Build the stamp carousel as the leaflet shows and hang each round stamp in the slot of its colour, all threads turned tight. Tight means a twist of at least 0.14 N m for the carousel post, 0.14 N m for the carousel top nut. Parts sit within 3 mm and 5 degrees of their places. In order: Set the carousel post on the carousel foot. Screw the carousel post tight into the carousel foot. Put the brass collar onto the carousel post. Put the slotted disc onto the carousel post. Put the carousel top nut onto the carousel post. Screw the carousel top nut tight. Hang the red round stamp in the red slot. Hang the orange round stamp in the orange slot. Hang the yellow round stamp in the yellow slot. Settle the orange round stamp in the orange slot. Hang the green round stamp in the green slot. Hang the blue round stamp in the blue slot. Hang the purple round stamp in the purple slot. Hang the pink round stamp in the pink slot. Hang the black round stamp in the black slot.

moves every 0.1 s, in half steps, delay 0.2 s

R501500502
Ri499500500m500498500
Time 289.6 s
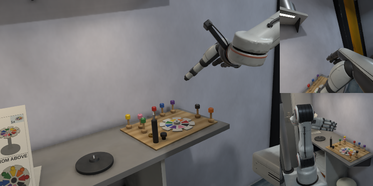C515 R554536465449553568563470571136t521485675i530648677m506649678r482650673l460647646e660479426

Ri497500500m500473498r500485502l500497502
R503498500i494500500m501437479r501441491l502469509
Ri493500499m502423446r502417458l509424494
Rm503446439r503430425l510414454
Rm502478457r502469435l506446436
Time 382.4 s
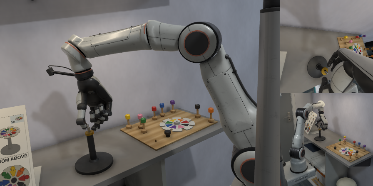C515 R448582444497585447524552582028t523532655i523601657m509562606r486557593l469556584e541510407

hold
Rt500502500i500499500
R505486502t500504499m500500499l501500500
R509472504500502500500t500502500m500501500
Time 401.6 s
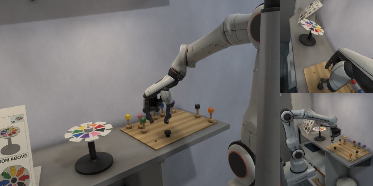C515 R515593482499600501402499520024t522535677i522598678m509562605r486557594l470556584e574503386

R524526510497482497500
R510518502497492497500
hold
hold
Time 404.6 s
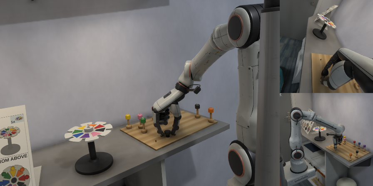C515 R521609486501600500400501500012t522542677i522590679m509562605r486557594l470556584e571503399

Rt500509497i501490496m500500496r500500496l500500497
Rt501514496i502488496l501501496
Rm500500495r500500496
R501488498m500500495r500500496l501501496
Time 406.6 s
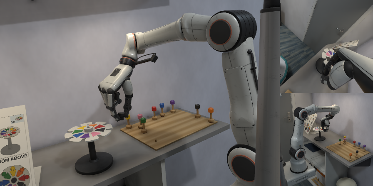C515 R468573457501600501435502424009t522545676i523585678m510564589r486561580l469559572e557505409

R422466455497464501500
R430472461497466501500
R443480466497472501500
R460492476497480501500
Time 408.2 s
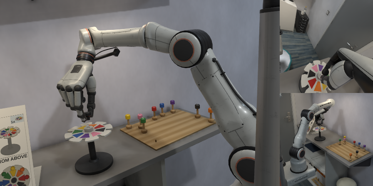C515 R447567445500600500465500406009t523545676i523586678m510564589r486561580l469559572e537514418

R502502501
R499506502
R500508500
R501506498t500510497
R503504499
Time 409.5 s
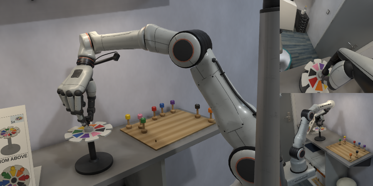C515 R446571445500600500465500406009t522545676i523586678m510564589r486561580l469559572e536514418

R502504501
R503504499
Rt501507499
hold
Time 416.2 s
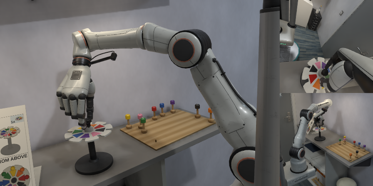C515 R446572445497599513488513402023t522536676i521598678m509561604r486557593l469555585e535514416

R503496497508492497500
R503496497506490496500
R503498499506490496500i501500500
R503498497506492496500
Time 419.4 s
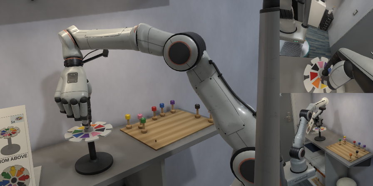C515 R447572444499597524504524403010t522544676i522588678m509561594r486557583l470558575e531515414

Rm500501497r500502498l500501498
R503498499500502500500
R503500499500504500500m500502498r500502498
R501500498500514500500
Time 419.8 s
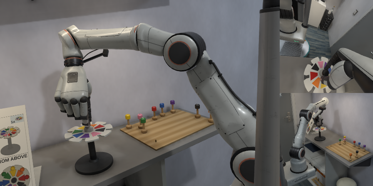C515 R447571444499597525503525403010t521544676i522586677m509562590r486559581l469559573e531515414

R499498497500528500500
R499498497499548502500
R498498499499568502500
R498496499501578503500
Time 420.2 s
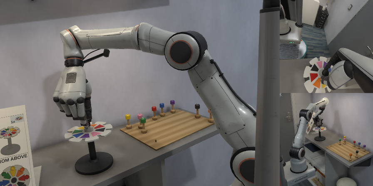C515 R446572444507597524476525406010t521543676i522586677m509564589r486560580l469559573e534514413

R497496501501582503500
R498496504500584504500
R498496504502584505500t502510497i501493498r499501499
R498496504502580505500
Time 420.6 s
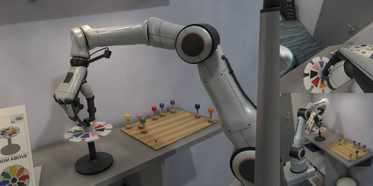C515 R446572445520597516430526434010t522543676i522586677m509564589r486560580l469559573e542510410

R500496504502578505500
R499496506504578506500
R499496506505576504500
R501496507503578503500
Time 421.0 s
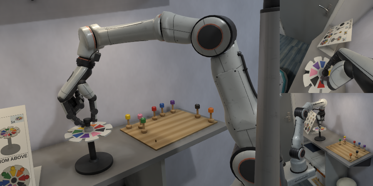C515 R446572445526597503404526486011t523543676i522586677m509564589r485561579l469560572e551506404

R501496507503578503500
R503494508504576502500
R503496508504576502500
R503496508505580502500
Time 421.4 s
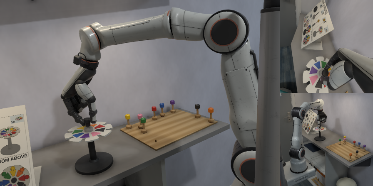C515 R446572445522597486417526549011t523543676i523586677m509564589r485561579l469560572e556504400

R506496507504582500500
R507496505503584499500t500511498i501494499r500501500
R507498505503584499500
R507498503503586497500
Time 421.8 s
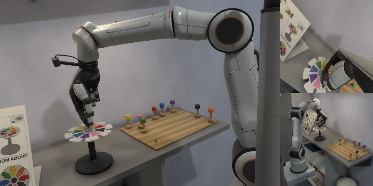C515 R447572445511597477455526586011t522543676i523586677m509564589r485561579l469560572e556504399

R505498502503586497500
R505500502503584497500
R508500501501584498500
R509500500499586497500
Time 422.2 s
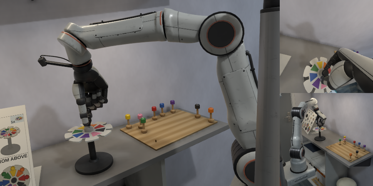C515 R447571445492597476525525594011t522543677i523586678m509564589r486561580l469560573e549506400

R507502499499584497500
R505502498499586497500
R506502496499586497500
R506502496499584497500
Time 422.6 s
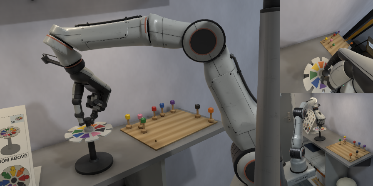C515 R447571445480597484572526565011t522543677i523586678m509564589r486561580l469560573e538510402

R504502495499586497500
R503502497497586497500
R503502497496572498500
R505502498498554499500
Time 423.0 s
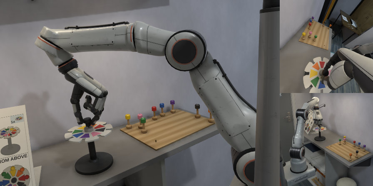C515 R447571445475597499597525507010t522543677i523586678m509564589r486561580l469560573e529515407

R505500498498534499500
R504500500498514499500
hold
hold
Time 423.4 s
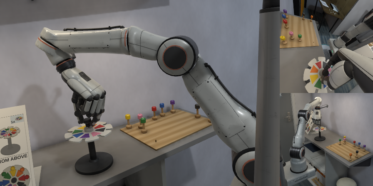C515 R447572445476597505595524480010t522544676i523587678m509564589r486561580l469560573e526517409

Rt501507498i500494498
R504498500500498500500t500502500i500498500
R504498500500496500500t500499500i500501500
R504498500500494500500t500499500i500501500
R504498500500478500500t500498500i500502500
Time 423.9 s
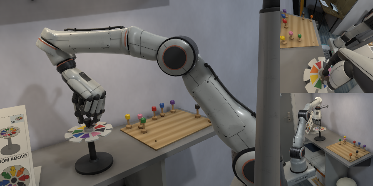C515 R447572445476597504595525482012t521542677i522588678m509564589r486561580l469560573e526517409

R504496502500456500500t500498500i500502500
R503496503500430500500t500494500i500507500m500500503r500499502l500499502
R503498503501410498500t500492500i499508500m500499507r500496505l501497504
R502496505503402499500t500495500m500499505r500497509l501497508
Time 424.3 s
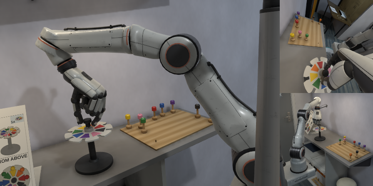C515 R447572445476597494595525521019t521538677i522593678m509563590r486560581l468559574e529515407

R500494504502400501500t500499500m500499509r500500506l501499505
R498494504502402501500m500501506r500500504l501499503
R498494505502402501500m500501506r500500503l500500502
R498494505501402503500m499500503l500500502
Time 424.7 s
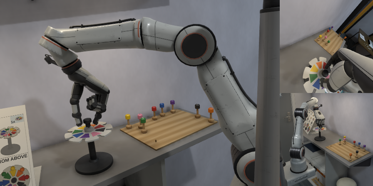C515 R447572445486597480561525575024t521535677i522598679m509562599r486558588l469557580e539509402

R497494503501402503500m499500503r500500503l501500502
R497494503501402503500m500500503r500500503l501500502
R497496503501404503500m500500503l501500502
R496496500500404504500r500499502l500500502
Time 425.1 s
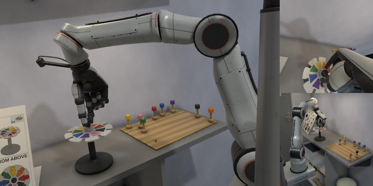C515 R447571446507597475483526595024t521535677i522598679m509562603r486558592l470556583e550506400

R496496498500410504500l500499501
R498496499500416504500m500500501
R499496497498420504500
R500496496498422504500
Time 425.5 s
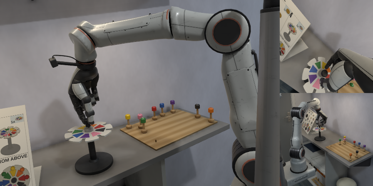C515 R446571446521597485426526563024t521535677i522598679m509562605r486557594l469555584e556504400

R498498495498426504500
R500498496498426504500
R502496495497424501500
R503498493497424501500
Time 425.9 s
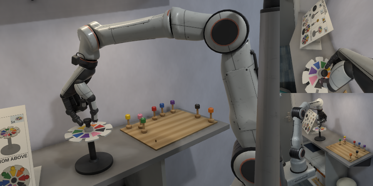C515 R446571445525597497405525518024t521535677i522598679m509562605r486557594l469555584e555505401

R502498495497424501500
R505498493496422500500
R505498493496420498500
R505500493496418498500
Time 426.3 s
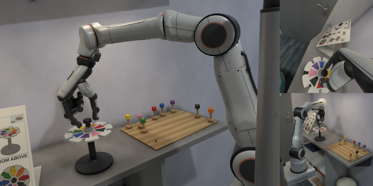C515 R446571444521597513414525455024t521535677i522598679m509562605r486557594l469555584e549507406

R507500494496416498500
R506498496496416498500
R508498497497418497500
R508500497500422496500
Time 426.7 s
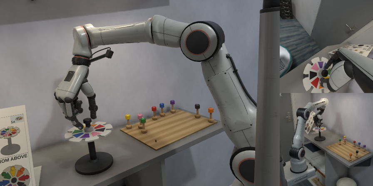C515 R446570444510597522452524416024t521535677i522598679m509562605r486557594l469555584e540510411

R509500500499436497500
R508498501497450497500
R506498501498470495500
hold
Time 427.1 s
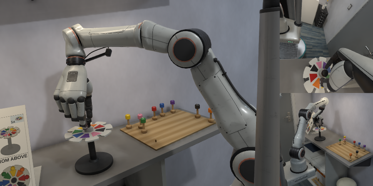C515 R447570444497597524502524403024t521535677i522598679m509562605r486557594l469555584e533514413

hold
hold
R502498501496504498500
R502496501494506499500
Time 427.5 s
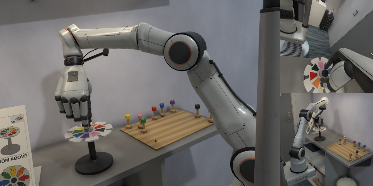C515 R447571444499597524505524403024t521535677i522598679m509562605r486557594l469555584e532515414

R503496503493508501500
R504496502493508501500
R504498502491506500500
R502496501491506500500
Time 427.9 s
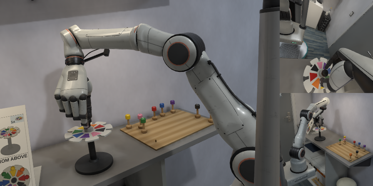C515 R447570444500598519499519402024t521535677i522598679m509562605r486557594l469555584e531516416

R502496501493508501500
R504496502493508501500
R504496502491506500500
R503496503491506500500
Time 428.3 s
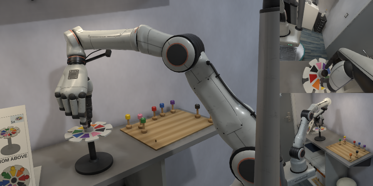C515 R447570444501599512493512401024t521535677i522598679m509562605r486557594l469555584e531517417

R503498503491508500500
R504496502493508501500
R504496502493506501500
R502496501490506502500
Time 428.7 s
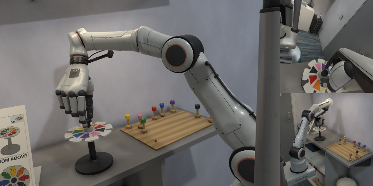C515 R447569445501600506488506401024t521535677i522598679m509562605r486557594l469555584e531517419

R502498501493506501500
R504498502496506500500
R504498502497504501500
hold
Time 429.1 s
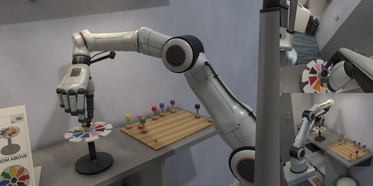C515 R447569445501600501483501401024t521535677i522598679m509562605r486557594l469555584e531518421

R503496499
hold
Rt500503500i500495500
Rt500505500i500493500
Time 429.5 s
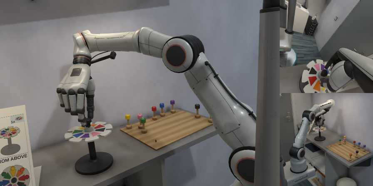C515 R447569445500600500483500401024t521535677i522598679m509562605r486557594l469555584e531518421

Rt500505500i500493500
Rt500505500i500493499
Rt500504500i500493500
Rt500504500i500498500
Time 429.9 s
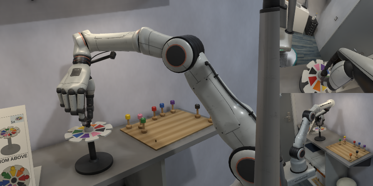C515 R447569445500600500483500401015t522541677i522591679m509562605r486557594l469555584e531518421

R504498500t500504500
Rt500502499i501494498
Rt500506498i501488497m500500497r500501497l501501498
Rt501511497i502484496m500499495r500500496l501501496
Rt501512497i502484496r500500496
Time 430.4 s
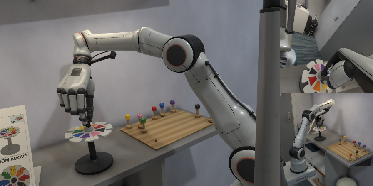C515 R447569445500600500483500401011t521543677i522589679m509562605r486557593l470555584e531518421

Rm500500495r500500496l501501496
Ri502486496m500500495r500500496l501501497
Rr500501496l501501497
Rm500500496r500501496l500501497
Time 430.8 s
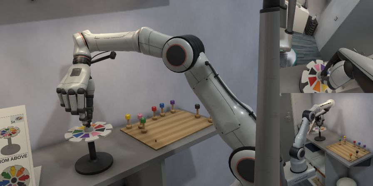C515 R447569444500600500483500401010t521544677i522588679m509562599r486557588l470557579e532517421

Rm500500496r500501496l500501497
R504500502
R504502502500502500500m500500496r499501496l500501497
R504502502500504500500
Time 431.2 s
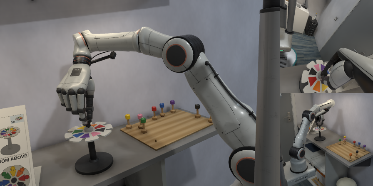C515 R447569444500600500483500401010t521544676i522588679m509562594r486558583l470558575e532517421

R504502502500506500500m500501496r500502498l500501498
R502502501500518500500
R502502501502534501500t502512497m500501498r500502499
R502502501502554501500
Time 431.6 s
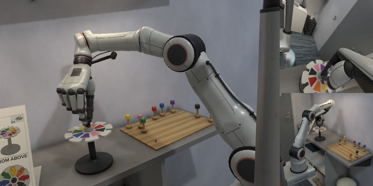C515 R447569444501600500472500404011t521544676i522588679m509563589r486560580l469559573e533516420

R504500502502568501500
R503500503501576503500
R505500504502578505500
R505498502503576503500
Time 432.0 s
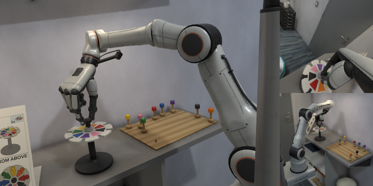C515 R446569444502600499434501425011t521544677i522587679m510564589r486561580l469559572e546509413

R504498502503576503500
R502498501505574504500
R504496502505568504500
R501496503503564503500
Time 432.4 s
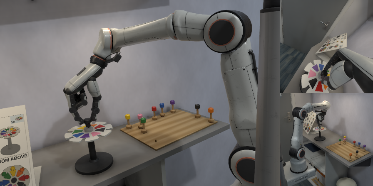C515 R446569445502600499404501473011t522544677i522587679m510564589r486561580l469559572e560504401

R501496503503560503500
R501494503505556502500
R501494503504554502500
R502494505504554502500
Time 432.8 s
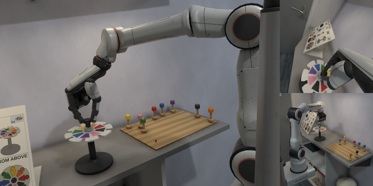C515 R446569445501600499403501525011t522543677i522587678m510564589r486561580l469559572e569503395

R502494505504556502500
R503494503503554499500
R503494503503556499500
R504496502503560499500
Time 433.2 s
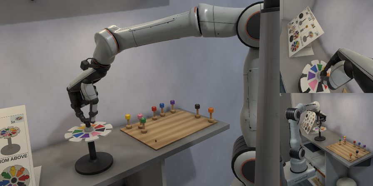C515 R447569445500600499422501563012t523542677i522586678m510564589r486561580l469559572e572503393

R503496499503568499500
R503498497503574499500
R503498497501576498500
R502500495501578498500
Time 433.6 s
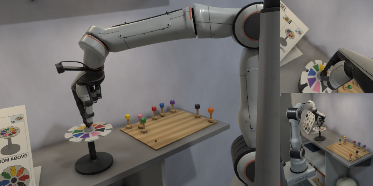C515 R447570445499600500457500590011t522542677i522586678m510564589r486561580l469559572e567503394

R501502494499576497500t501515496i502489497
R501502494499576497500
R500504496497576497500
R500504496497576497500
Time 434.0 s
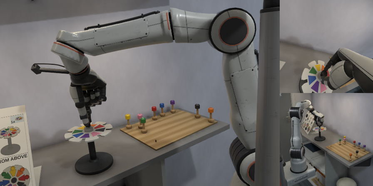C515 R447570445498600501521500598011t520543677i522587679m510564589r486561580l469559572e550505396

R500504496497578497500t504513497i501487496
R501504498497568497500
R503504499495552498500
R503504499495532498500
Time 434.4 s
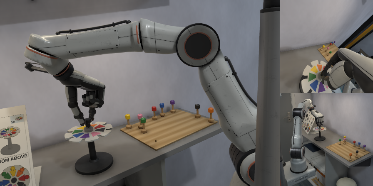C515 R447569445499600502565499576011t520544676i522588679m510564589r486561580l469559572e532513399

R501504498496514498500
hold
hold
Rt502506498i501493498
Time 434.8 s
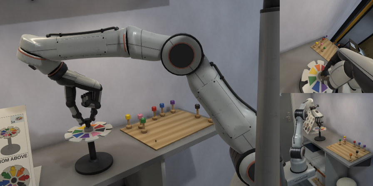C515 R447569445500600501575500566011t520544677i522587679m510564589r486561580l469559572e527516401

R503502499498498499500t499500500i500500501
Rt500499500i500501500
R502502496498494499500t500499500i500502500
R502502496497478501500t501498500i500502499
R500502496497458501500t500497500i499502500
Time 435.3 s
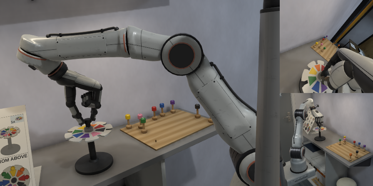C515 R447570445500600501574499568014t520542677i522589679m510564589r486561580l469559572e527515401

R502498496497440503500t501493500i500509499m500499506r500499502l501497503
R503496499495428502500i500510499r500497509l501497505
R504494502494420504500t501497500i500507499m499499511l501497508
R505492504494412504500i500501500m499499510r500499504l500499506
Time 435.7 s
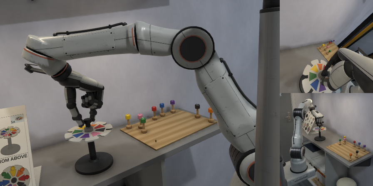C515 R447570444500600498546502589021t520537677i521595678m510563592r486560581l469558574e540509398

R504492506494408504500i500498500m499500508r500500503l501499504
R502492505495406502500m500500503r500500503l500500503
R501494507495410502500m500500503
R500494504495420502500r500500503l500500502
